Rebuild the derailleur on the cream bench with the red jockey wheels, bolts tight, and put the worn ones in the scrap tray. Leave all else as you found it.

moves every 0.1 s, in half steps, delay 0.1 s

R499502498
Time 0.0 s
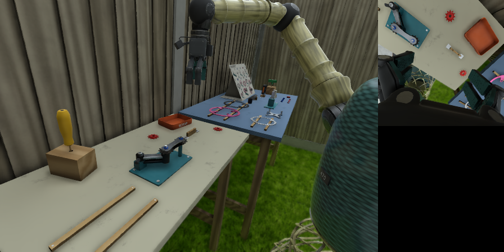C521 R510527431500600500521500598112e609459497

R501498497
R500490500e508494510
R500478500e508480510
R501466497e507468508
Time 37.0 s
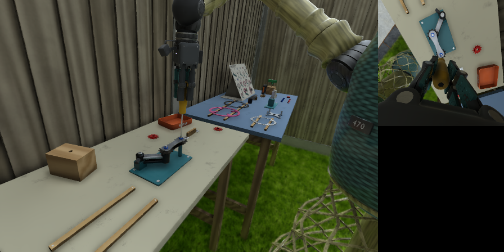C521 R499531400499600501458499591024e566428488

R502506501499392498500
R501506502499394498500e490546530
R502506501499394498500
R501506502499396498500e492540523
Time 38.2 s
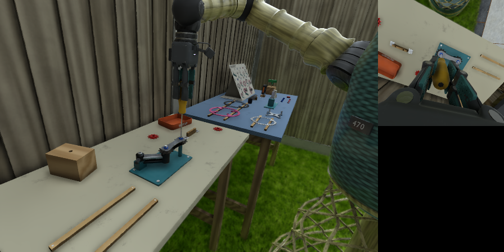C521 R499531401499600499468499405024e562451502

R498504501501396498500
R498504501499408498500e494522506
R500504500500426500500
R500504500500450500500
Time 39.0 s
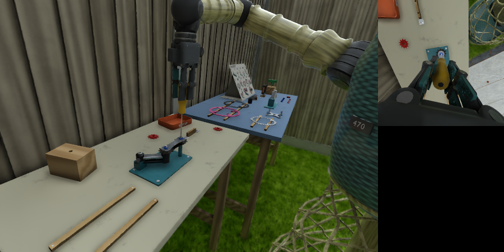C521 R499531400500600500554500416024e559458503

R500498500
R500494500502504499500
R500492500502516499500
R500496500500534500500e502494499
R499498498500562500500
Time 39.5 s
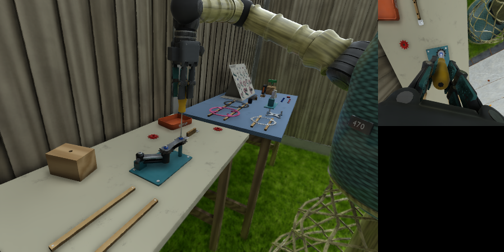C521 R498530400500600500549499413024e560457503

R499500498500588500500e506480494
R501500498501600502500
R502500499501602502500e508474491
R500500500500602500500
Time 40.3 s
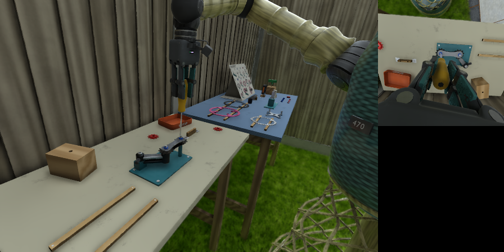C521 R498530400500600500423500436024e562448500

R502502499500602500500e508470485
R500502500500602500500
R499500498500604500500e509464481
R499500498500606500500
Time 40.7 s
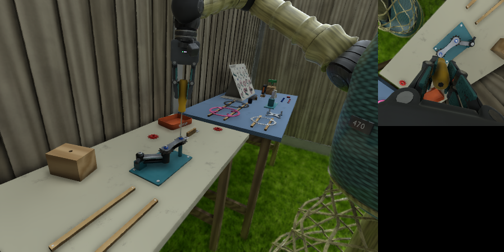C521 R499530400500600500400500509024e564441496

R501502498500606500500e511458476
R501500498500608500500
R502500499502608499500e512456469
R500500500502606499500
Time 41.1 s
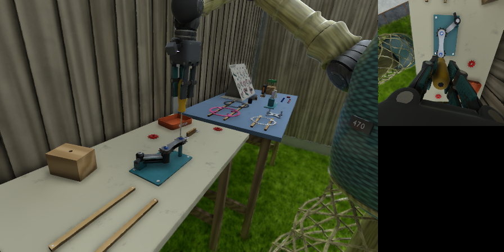C521 R499530400500600500439500579024e566431491

R499502498500606500500e515454466
R501500498500606500500
R502500499500606500500e516450457
R499500498501606502500e516450456
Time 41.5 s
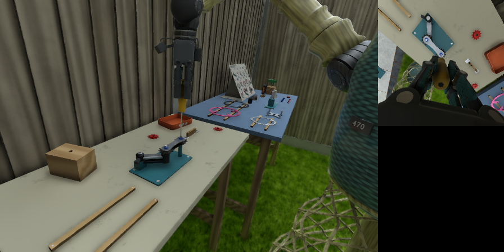C521 R499530400501600500516500599024e569421483

R499502498500606500500
R501500498500602500500e517446440
R501500498500596500500
R500502500500582500500e515458445
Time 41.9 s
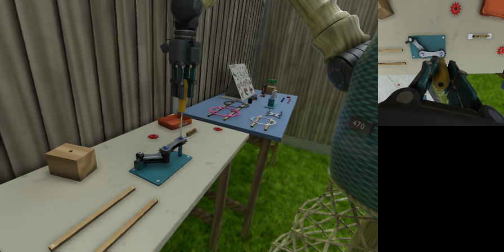C521 R498530400500600500582500557024e572410471

R500504500500568500500e511468455
R500504500500550500500
R500502500502536499500e506482473
R501506498502522499500
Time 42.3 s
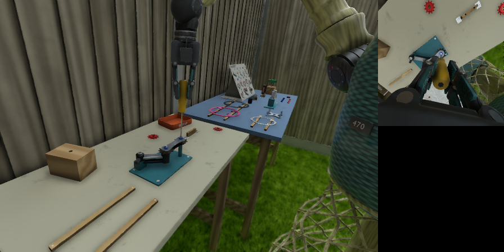C521 R498530400500600499600500507024e575402460

R501510498
R500510500
hold
hold
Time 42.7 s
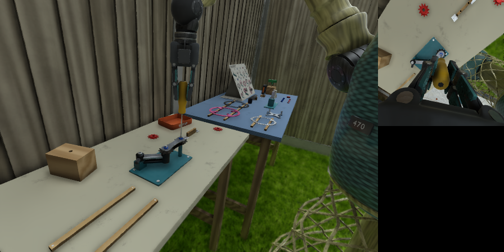C521 R498531400500600501600500497024e574401457

hold
R501506498500484500500
R501506498500464500500
R502506499498432499500e489536560
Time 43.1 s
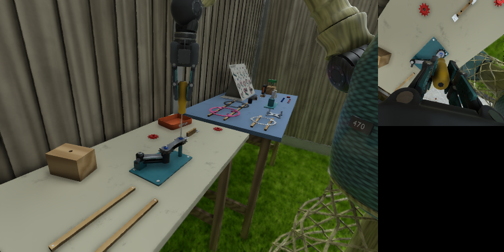C521 R498531400500600501600500502024e574401458

R502504499498406499500e486556584
R502506499498394499500
R502506499498392499500e483564576
R502506499498392499500
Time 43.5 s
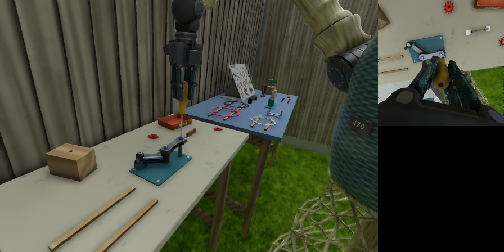C521 R499531400500600501579500561024e571410470

R500504500497390497500e484562565
R501504502497390497500e485564561
R502506501498390499500
R502504501498392499500e491554545
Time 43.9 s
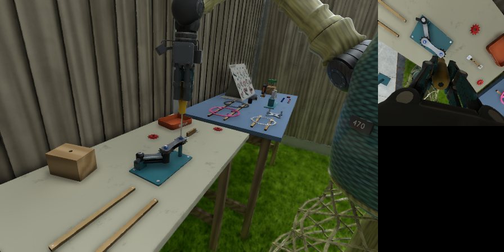C521 R499531400500600501508499600024e568422483

R502504499499392498500e487554539
R500504500499392498500
R501506502499394498500e490546530
R502506501499394498500
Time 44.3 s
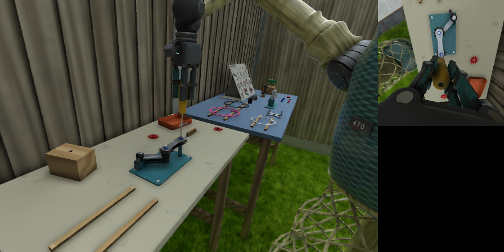C521 R499531400500600501432499574024e565433491

R501504502499398498500e490540524
R500504500499398498500
R500504500499398498500e491536517
R500504500500398500500
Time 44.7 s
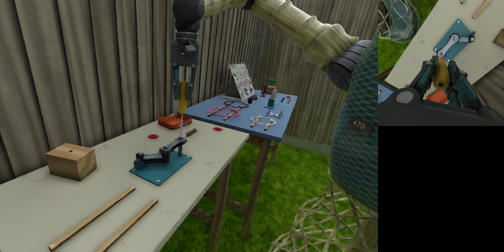C521 R499531400500600500400500503024e564442497

R500504500500398500500e492534515
R498504501500398500500
R498506501499396498500e490530509
R498506499502398499500
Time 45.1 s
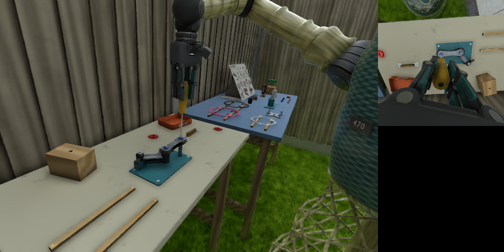C521 R499531401500600500428499431024e562449500

R499506498502398499500e492526509
R499504498500398500500
R498504501500398500500
R500504500500406500500e494522506
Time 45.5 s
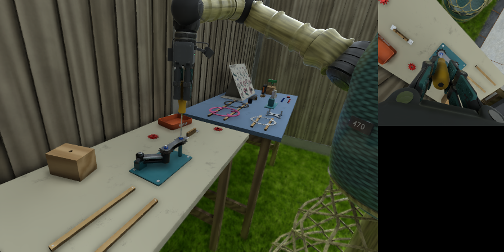C521 R499531400500600500498500400024e560454502

R499504498500426500500
R499504498500452500500
R499504498500478500500
hold
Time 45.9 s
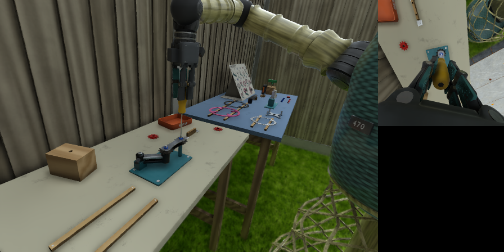C521 R498531400500600499552499414024e559458503

hold
R500500500
R500494500500504500500
R499492498500516500500
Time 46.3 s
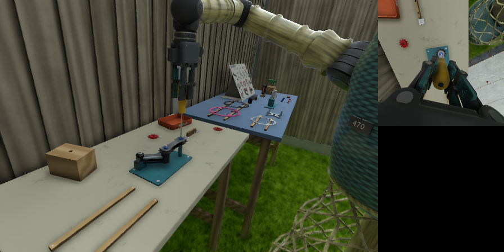C521 R498531400500600499554499416024e559458503

R499494498502534501500e501490496
R501498498502564501500
R501500498500590500500
R499500498500600500500e506476494
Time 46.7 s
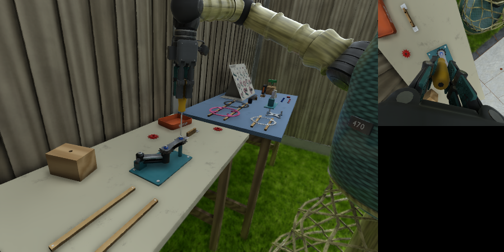C521 R498529400500600500519500402024e560456503

R500500500500600500500
R500502500500602500500e508474491
R501500498500602500500
R501500498501602502500e507472489
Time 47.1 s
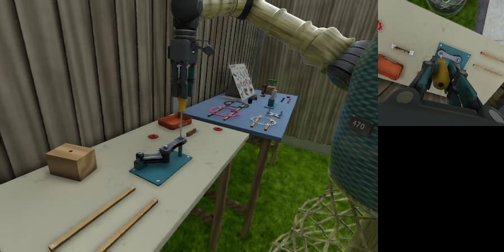C521 R498529400500600500445500416024e561450501

R499500498501600502500
R500502500500602500500
R502502499500602500500e508470485
R501500498500602500500
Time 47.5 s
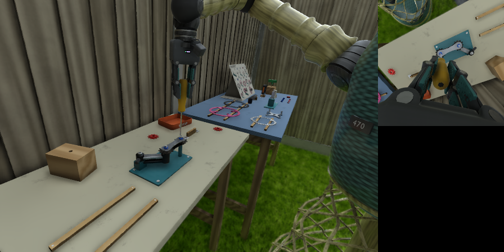C521 R498529400500600500402500480024e563443498

R499500498500604500500e509464481
R499500498500606500500
R501502498500606500500e511460476
R502500499500606500500
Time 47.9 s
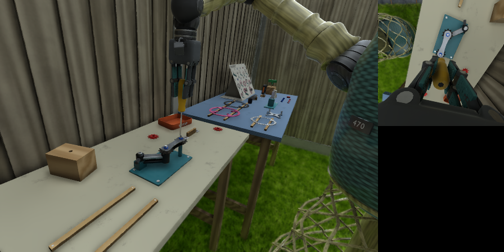C521 R498529400500600500417500556024e565436494

R500500500500608500500e512456471
R499500498500606500500
R499502498500606500500e512452463
R501500498500606500500e516454462
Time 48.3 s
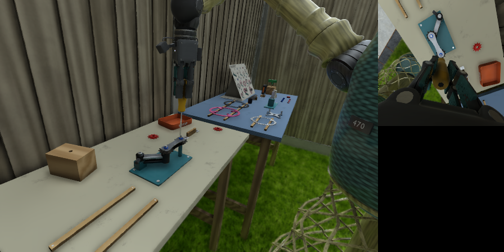C521 R498529400500600500484500599024e567426487

R502500499500608500500
R502500499502606499500e516446449
R501500498502606499500
R499502498500604500500e516448443
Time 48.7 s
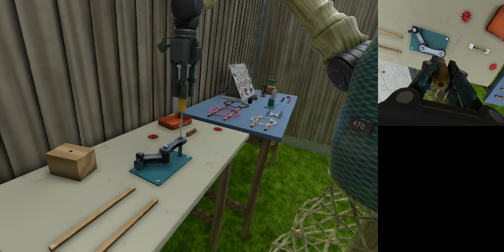C521 R499529400500600500562500579024e571415477

R499502498501596502500
R500502500500584500500e515458445
R502502499500568500500
R500504500500550500500e510476465
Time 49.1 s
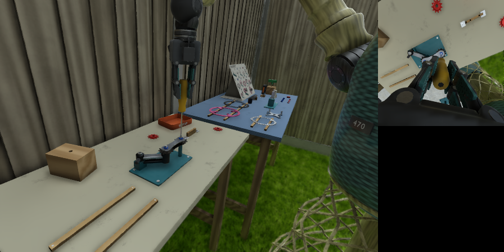C521 R498530400501600500598499521024e574405464

R500504500500534500500
R500506500500522500500
R501510498
R501510498
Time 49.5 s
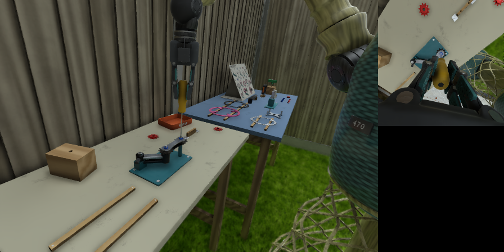C521 R498530400500600500600500497024e575401458

hold
hold
R500506500498484501500e497512524
R499506498500464500500
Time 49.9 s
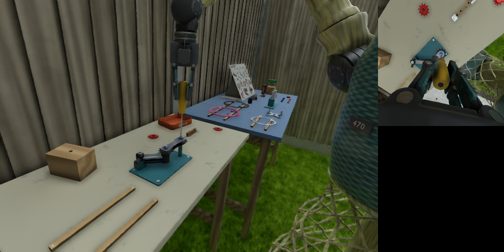C521 R499531400500600500600500499024e574400456

R499506498499434498500e490536557
R502506499498406499500
R502504501496392499500e486560586
R502504499498390499500e483564582
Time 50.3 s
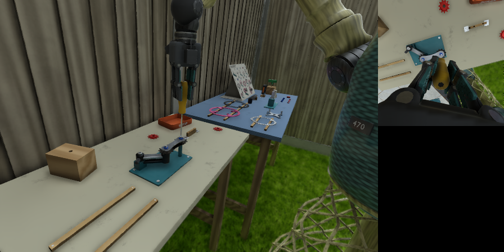C521 R499531400500600501585499552024e572407466

R502506499498390499500
R502506499498392499500e488560562
R502506499498390499500e486560558
R501504502498392499500e487560552
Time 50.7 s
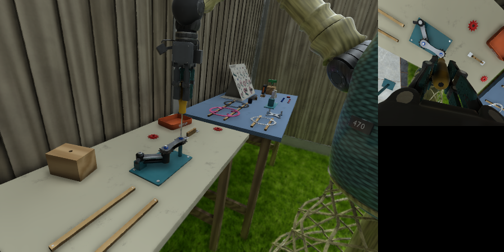C521 R499531400499600501519499598024e569419480

R501504502499392498500
R502504501499392498500e489552541
R502504501499392498500
R501504502499392498500e491548532
